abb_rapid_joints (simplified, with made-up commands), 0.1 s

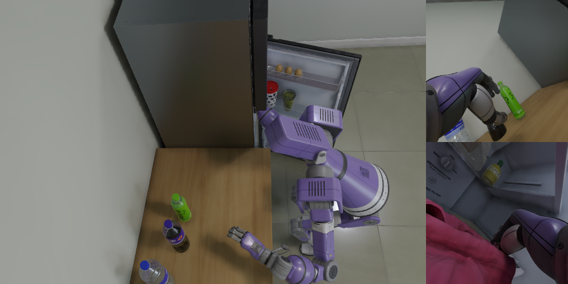R joints 52 17 34 90 9 -29 -4, 605 -564 770, 59 -39 -70, 59 -38 71, 0, tips 15 39 125, 21 51 126, 9 53 127, -13 47 122. L joints 21 42 60 125 107 -59 -30, 428 372 999, 73 -38 -57, -51 27 -82, 45, tips 15 -17 124, 21 -77 125, 4 -77 125, -12 -78 122. Torso joints 262. Camera 285 829 2410, 18 -53 -83, -98 -15 -12
T_ROB_R: MoveAbsJ [51.6,16.6,34.0,90.1,8.7,-29.5,-3.6], v10, fine, tool0;
T_ROB_R: g_MoveTo 0.0;
T_ROB_R: Set_thumb [14.8,38.9,125.2];
T_ROB_R: Set_index [21.4,51.0,125.9];
T_ROB_R: Set_middle [9.1,53.4,126.6];
T_ROB_R: Set_ring [-12.5,46.8,122.0];
T_ROB_L: MoveAbsJ [21.0,41.5,59.6,125.1,107.5,-58.6,-30.2], v10, fine, tool0;
T_ROB_L: g_MoveTo 45.2;
T_ROB_L: Set_thumb [15.1,-17.0,124.2];
T_ROB_L: Set_index [20.9,-77.2,125.5];
T_ROB_L: Set_middle [4.1,-77.2,125.3];
T_ROB_L: Set_ring [-12.4,-77.8,121.7];
Set_torso [262.4];

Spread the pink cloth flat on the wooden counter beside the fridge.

T_ROB_R: MoveAbsJ [41.2,16.9,34.4,102.2,15.1,-33.5,-3.0], v500, fine, tool0;
T_ROB_R: Set_thumb [21.5,84.1,98.7];
T_ROB_R: Set_index [18.1,23.6,110.8];
T_ROB_R: Set_middle [4.6,38.6,117.8];
T_ROB_L: g_MoveTo 45.4;
T_ROB_L: Set_thumb [15.2,-16.9,124.3];
T_ROB_L: Set_index [20.9,-77.6,125.7];
T_ROB_L: Set_middle [4.1,-77.3,125.4];
T_ROB_L: Set_ring [-12.4,-77.7,121.6];
